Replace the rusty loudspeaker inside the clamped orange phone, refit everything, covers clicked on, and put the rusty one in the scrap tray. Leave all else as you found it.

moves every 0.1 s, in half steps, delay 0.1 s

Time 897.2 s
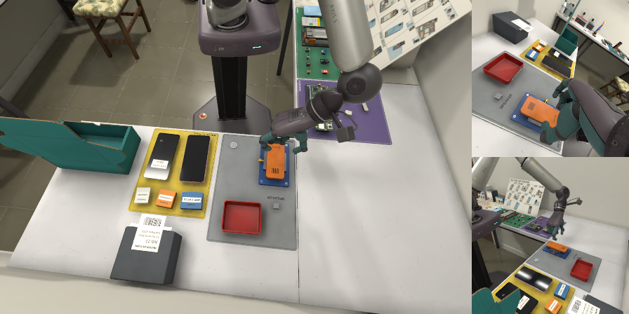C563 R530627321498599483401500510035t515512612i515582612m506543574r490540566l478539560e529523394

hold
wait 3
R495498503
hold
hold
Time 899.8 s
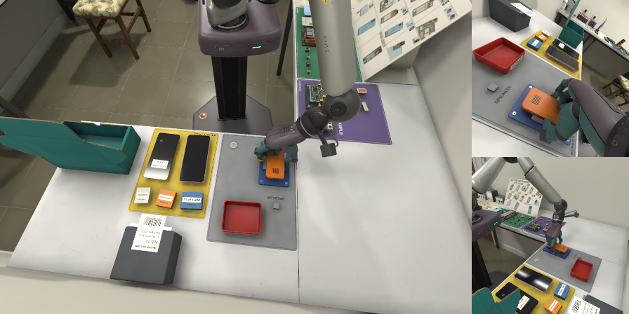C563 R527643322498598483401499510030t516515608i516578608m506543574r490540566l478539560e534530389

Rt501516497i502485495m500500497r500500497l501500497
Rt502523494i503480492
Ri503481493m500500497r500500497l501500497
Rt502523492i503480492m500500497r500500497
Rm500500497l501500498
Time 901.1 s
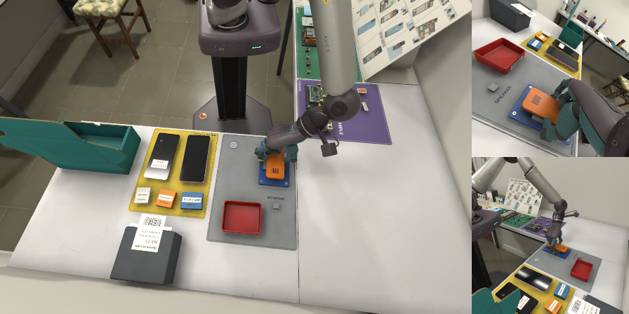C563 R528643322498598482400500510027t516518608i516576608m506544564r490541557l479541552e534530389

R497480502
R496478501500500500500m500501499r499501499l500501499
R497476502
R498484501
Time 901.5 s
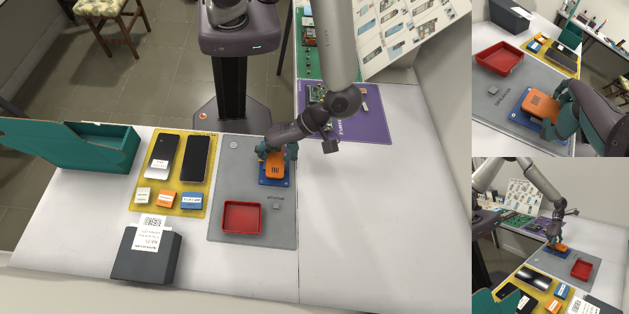C563 R527640322498598482400500510028t516518608i516576608m506545563r490542556l478542551e533528390

R498486501
hold
hold
hold
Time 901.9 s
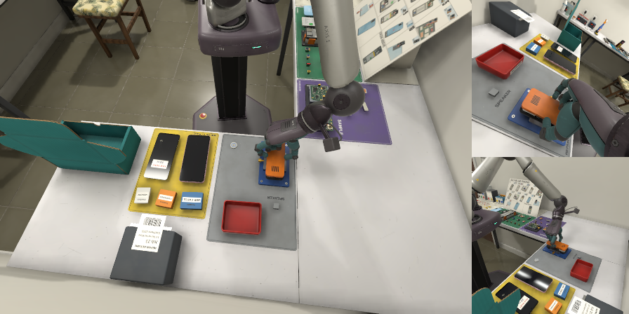C563 R527638322498598482400500510028t517518608i516576608m506545563r490542556l478542551e532527391

R508492501t501520492i504481491r500501500
R520488501t500517494i503483493
R548486498497498500500t500515494i503485494
R573492496t500513495i502487495
R596496491494498499500t500512496e534530496
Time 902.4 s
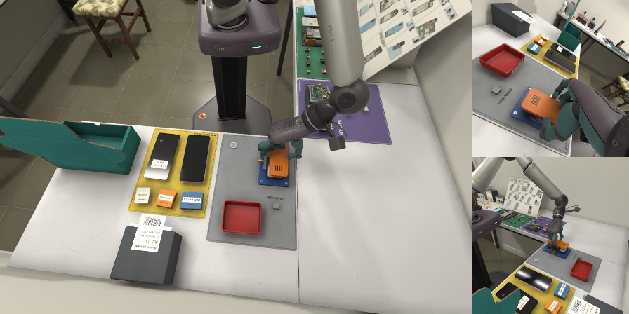C563 R532637322498598482400500509028t517518608i517577609m506545563r490543556l478542550e535528392

R606504492494498499500t499511496i501488495
R602520492493496497500t500510497i501489496
R589536494t500510497
R561550496496498498500
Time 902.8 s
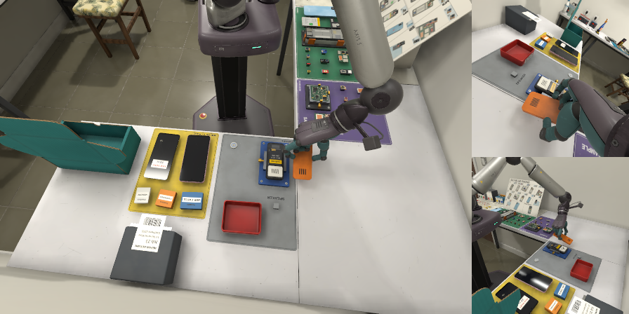C563 R550638320499598479400500508028t516518608i516577608m506545563r490543556l478542550e542536391

R533556499i501490496
R510548500
R501534502t500509497
R500516500499498498500
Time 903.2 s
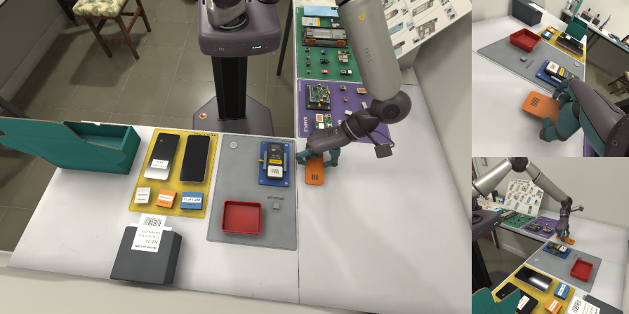C563 R556648320499597478400501507028t516518608i516577608m506545563r490543556l478542550e546543389

R498506501
hold
hold
R498498501t499507498i501493498
R498494501t500502500i501497500
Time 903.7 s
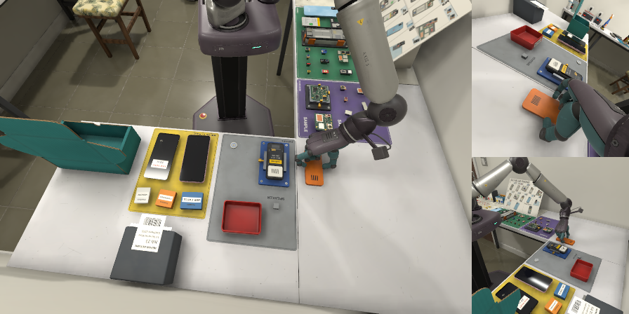C563 R557649320500597477400501507028t516518607i516577607m506545563r490543556l478542550e546543389

Rt500499500i500501500
R497492502t500497502i499503503
R497486502t499495504i498506506
R498480501t499495504i499504504m500499504r500498503l500499503
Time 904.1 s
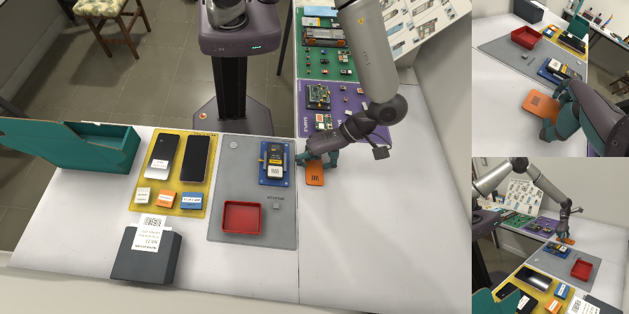C563 R557648320500597477400501507031t516516609i516579609m506545563r490543556l478542550e546542389

R498476501m500498507r500497504
R500478503m500498507r500498506l501498506
Rm500500506r500500504l501499503
R497492502m500500505r500500502l501498503
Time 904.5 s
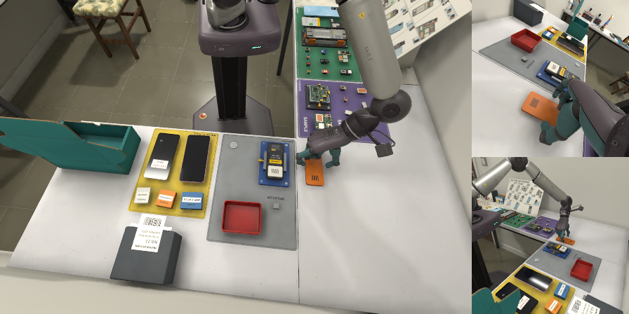C563 R557644319500597477400502507036t515512612i515582612m506543570r490540562l478540555e545540390

Rr500500502l501499503
Rm500500502r500500502
R498498501r500500502
R498496501t501505494i501495495r500500502l500500501
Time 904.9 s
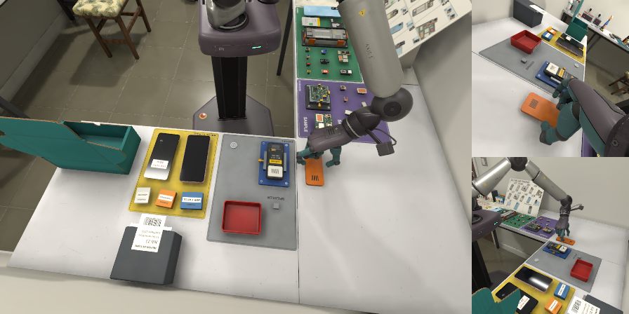C563 R556644319500597477400501507036t515512612i515582612m506543574r490540565l479539559e545540390

R498486501
R495474503i501496497
R477462506504502499500t500501499i500500499
R452458509510502500500t500504499i501496499m500500499r500500499l500501499
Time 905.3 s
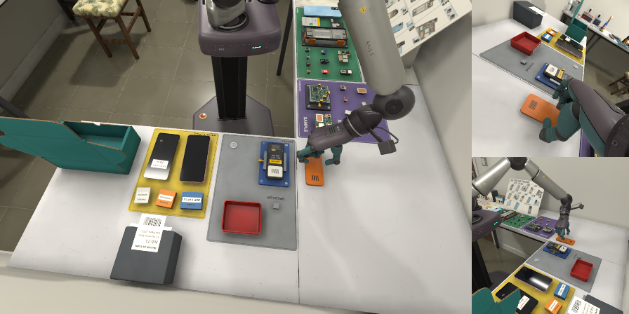C563 R556641320500597478400501507028t516517607i516576608m506543574r490540566l479539559e544538391

R419466513519504499500t500502500i500498500m500501500r500499500l500501500e449462489
R394478516524504500500t500504499i500496499m500500498r500500498l500500499e437462483
R383494518526504499500t500499500i500501500m500500501r500500501l500500501
R388508517524502500500m500500501
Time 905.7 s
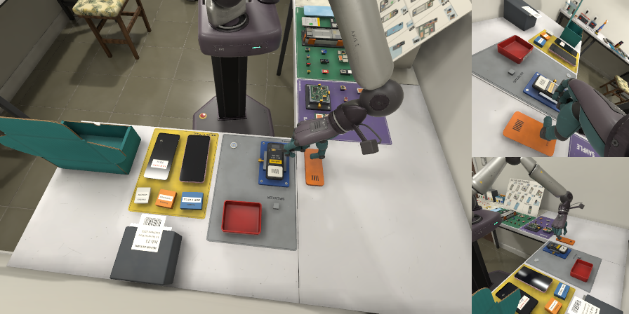C563 R540636322500600490400501509023t516520606i517573607m506544573r490540565l478539559e534531389

R414522516519502499500t500498501r500500501
R444532510513502501500
R472532505507500500500
R488528504503500500500
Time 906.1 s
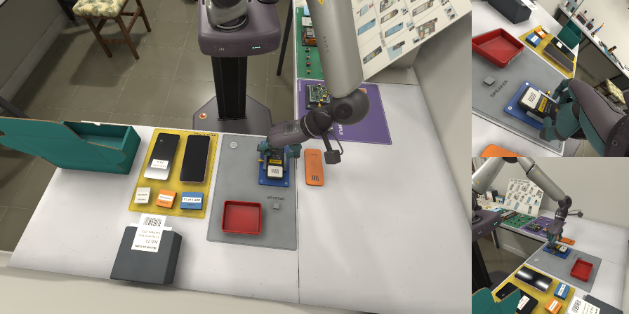C563 R528641325500600500400500510026t516519607i517575607m506544574r490540566l478539560e530531386

hold
R497506502
R498500501
hold
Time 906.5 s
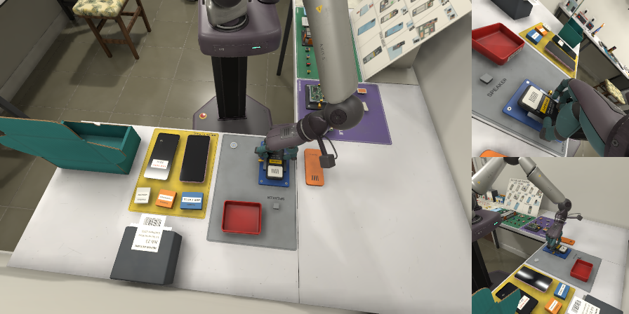C563 R528643325500600500400500510026t516519607i517575607m506544574r490540566l478539560e530532385

hold
Rt500505500i500496501
hold
Ri501495500
Rt501502500i500500499
Rt500498499i500498499
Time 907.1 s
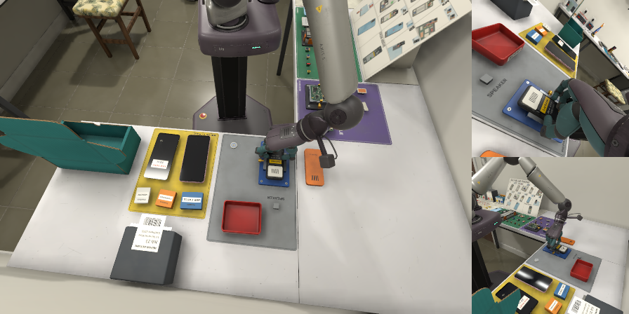C563 R528643325500600500400500510020t516523607i517571608m506544574r490540566l478539560e530532385

Rt500500499i500497499m500500498r500500498l501500498
Rt500502499i501495499m500500497r500500497
Ri501495499m500500497r500500497l501500497
Rt500503499m500500497r500500497
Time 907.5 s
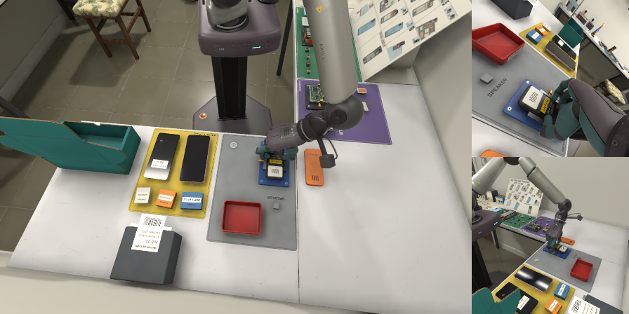C563 R528643325500600500400500510019t516522606i517569607m506544572r490540564l479539558e530532385

Rt500504499m500500497r500501498l500501498
Ri500495499m500500497r500501498
Rt501505499i501494499r500501498l500501498
R498498501i501493498m500500498r500501498
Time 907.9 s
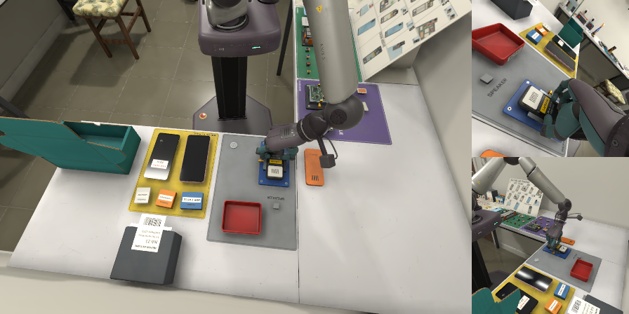C563 R528643325500600500400500510019t516523606i517570607m506544568r490541561l479540555e530532385

R498496504t500506498m500500498r500501498l500500498
R498492504
R499486506t500508497i501491497m500501498r500501498l500500498
R499480506
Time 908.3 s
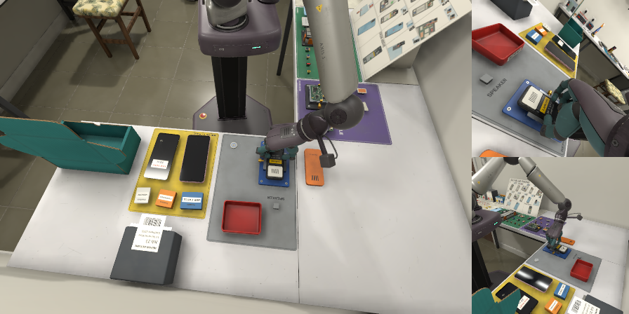C563 R528643325500600500400500510019t517523607i517569608m506544566r490542559l478541553e530531385

R499474506t501509497i502490496m500501498r499501498l500501498
R498476504
hold
hold
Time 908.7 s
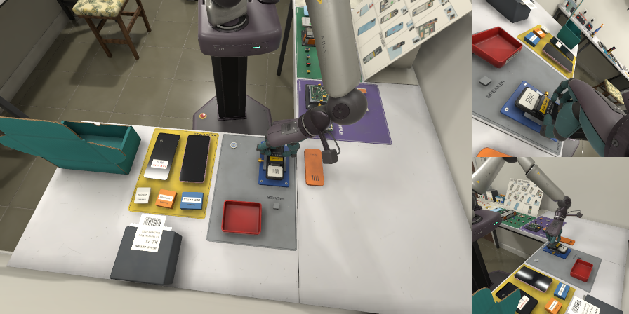C563 R528639326500600500400500510019t517523607i518569608m506545564r490543557l478542551e529529387

hold
R490490500
R477484494
R449482487497500500500
R422486479496500501500
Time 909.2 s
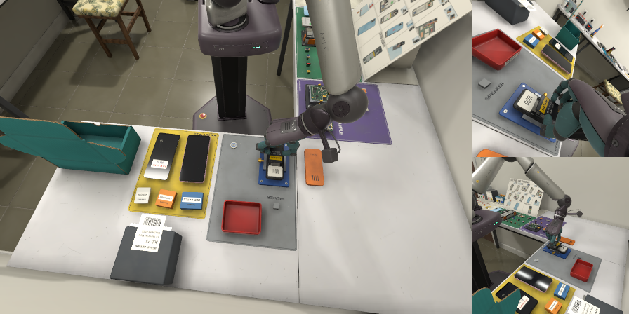C563 R526637325500600500400500510019t517523607i518569608m506545564r489543557l478542551e527528387

R398494473494500502500
R389502470494500502500e460494484
R392518471494498502500
R407536475494498502500
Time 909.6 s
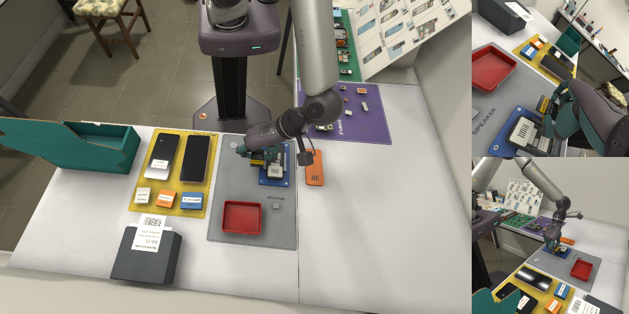C563 R509637320499600497400499510019t517523607i518569608m506545564r489543557l478542551e521526385

R435554484
R463560492496500501500
R483550497
R493534500
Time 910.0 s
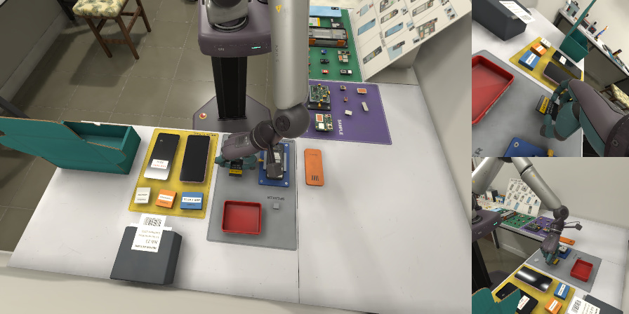C563 R498646317498600494400499509019t517523607i518569608m506545564r489543557l478542551e520531380

R496518501
hold
R498500501
hold
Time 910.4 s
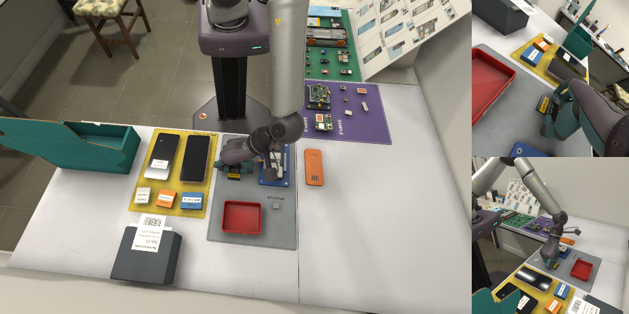C563 R498649317498600494400499509019t517523607i518569608m506545564r489543557l478542551e521533379

hold
hold
Rt500507497i501493497m500500499r500500499
Rt500502499i500497499
Rt500499500i500501500m500500501r500500501
